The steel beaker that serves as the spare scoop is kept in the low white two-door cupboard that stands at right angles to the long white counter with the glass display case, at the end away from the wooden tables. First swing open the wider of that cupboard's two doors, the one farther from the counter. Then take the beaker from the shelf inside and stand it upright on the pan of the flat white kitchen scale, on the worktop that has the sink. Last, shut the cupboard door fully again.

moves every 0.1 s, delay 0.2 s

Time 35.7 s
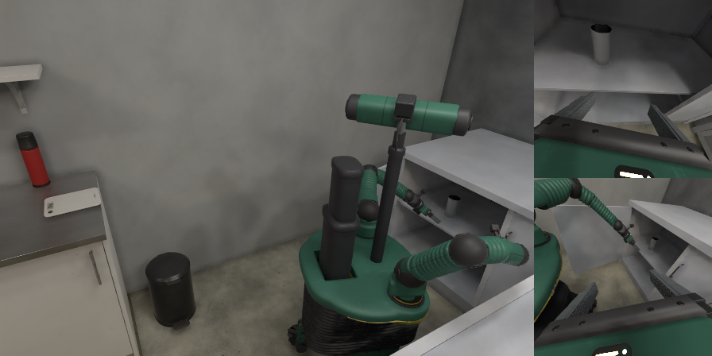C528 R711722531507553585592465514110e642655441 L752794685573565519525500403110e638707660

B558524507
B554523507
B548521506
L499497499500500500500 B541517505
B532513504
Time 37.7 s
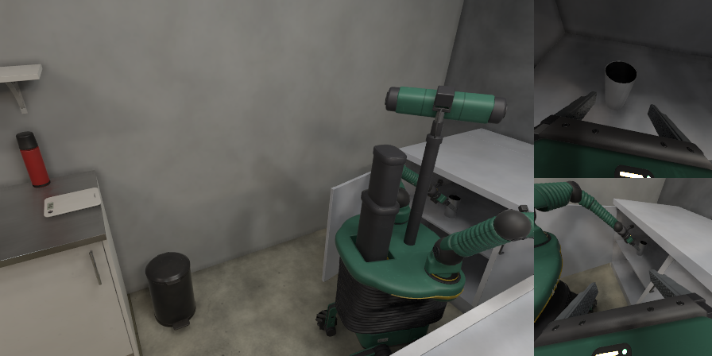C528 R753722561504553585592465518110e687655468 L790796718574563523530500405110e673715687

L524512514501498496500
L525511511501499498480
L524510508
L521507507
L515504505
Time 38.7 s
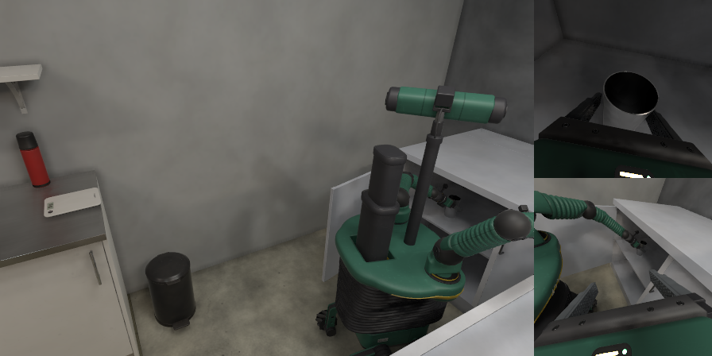C528 R753722561504553585592465518110e687655468 L809806729579555529534500406090e695728679

L499498499500500500460
L499498499500500500460
L499498499500500500460
L500498499500500500490
L500498499500500500490
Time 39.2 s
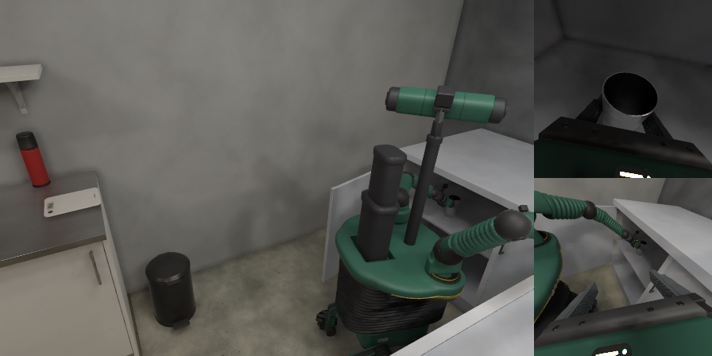C528 R753722561504553585592465518110e687655468 L809806729578555529534500406069e695728679

L500498499500500500490
hold
hold
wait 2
L499494499
L497490498
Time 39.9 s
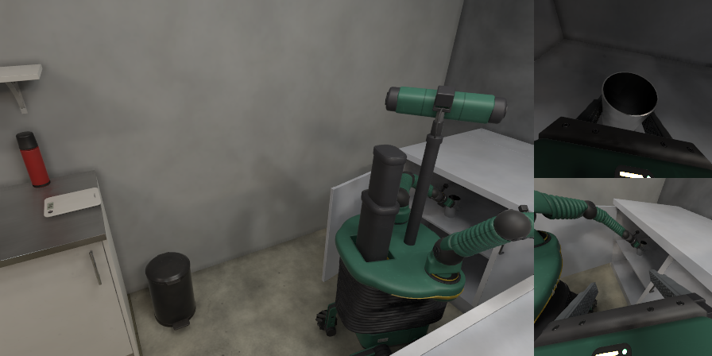C528 R753722561504553585592465518110e687655468 L809806729578555529534500406069e696728679

L491484495500502500500
L484481489500504500500
L473478481500506500500
L464479474500508499500
L457480470500510499500
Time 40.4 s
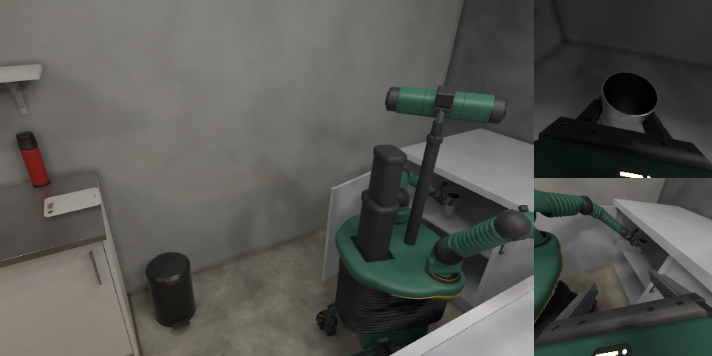C528 R753722561503553585592465518110e687655468 L804800726579555526532500405069e689724682

L454483467500512500500
L452484465499512500500
L452485465499512500500
L452485465499512500500
L451485466500512501500
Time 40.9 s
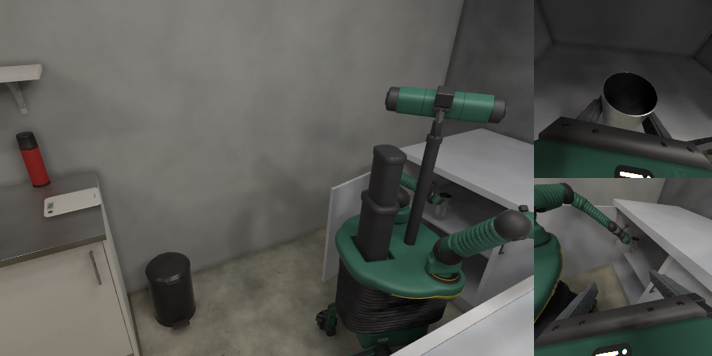C528 R753722561503553585592465518110e688655468 L782791711583555513515501401069e661716689

L451485466499512501500
L452484467499512500500
L455481473499509500500
L459476481500506500500
L466468494500501500500
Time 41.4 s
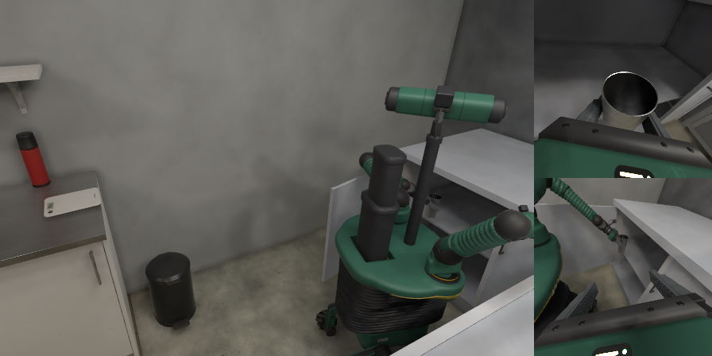C528 R753722561503553585592465518110e688655468 L760785696584555498497501400069e640702685

L472460507499496500500
L477454518499491500500
L481451525500488500500
L483449528500487500500
L483448529500486499500
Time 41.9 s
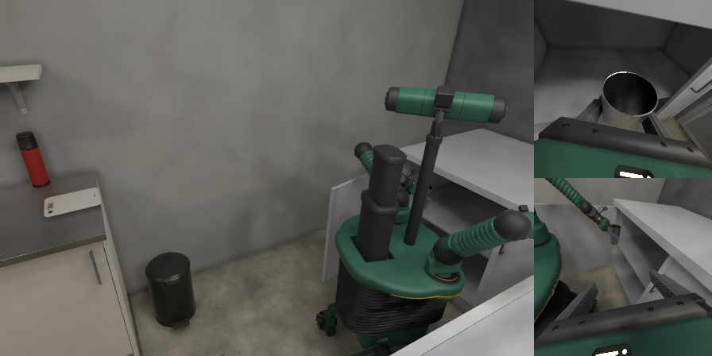C528 R753722561503553585592465518110e688655468 L743768696583555500500500400069e629682673

L483448529500486499500
L482448529501486499500
L482448529501487500500
L482449528500487500500
L479450525500486500500
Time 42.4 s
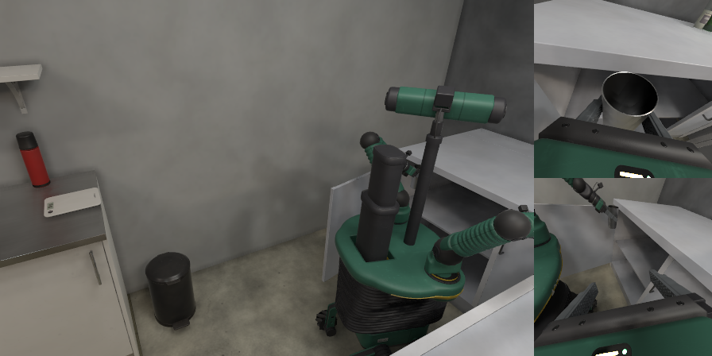C528 R753722561504553585592465518110e688655468 L733740712580555522527500404069e630661655

L475451522500485499500e536469455
L470452518501485499500e549471450
L467451516501485500500e554478451
L465452513501485500500e548487456
L463452512501484500500e537493463
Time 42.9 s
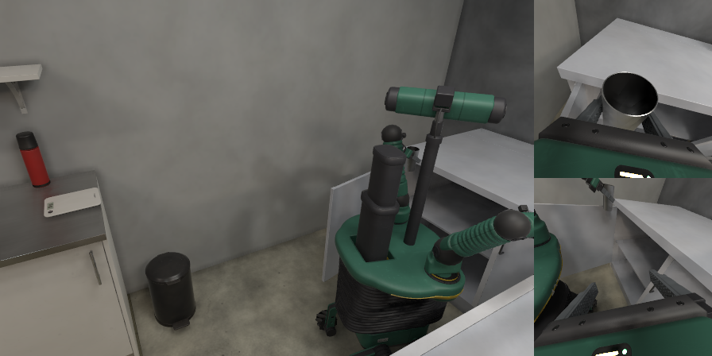C528 R753722561504553585592465518110e688655468 L720715724572555542550500414069e647643632

L462452511501484499500
L461452511500484499500
L460453511500484500500e507500482
L461454511500485500500e500500486
L464458510500486500500e498500491
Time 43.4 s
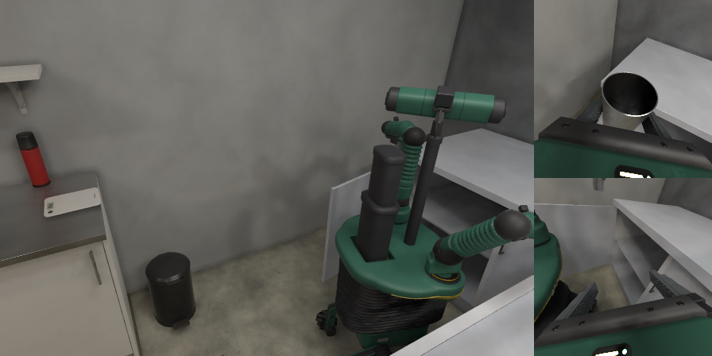C528 R753722561504553585592465518110e688655468 L701691730558555561573500431069e665640613

L468464509500487500500e497500494
L477474507501491500500
L485483504501494500500
L492491502
hold
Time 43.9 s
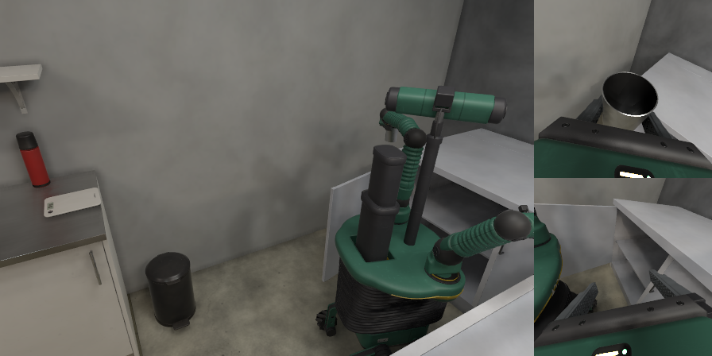C528 R753722560504553585592465518110e688655468 L686674735544555571585500448069e664640608

hold
hold
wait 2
B497501503
B492503509
B486506516
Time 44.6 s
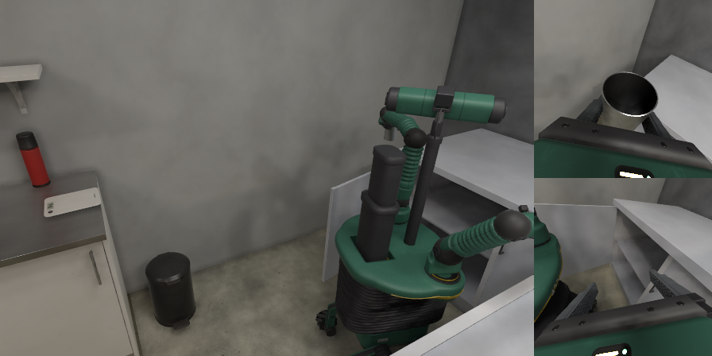C528 R753722561504553585592465518110e688655468 L685672735543555572586500449069e664640608

B479508522
B473510529
B468511535
B463513540
B458515546
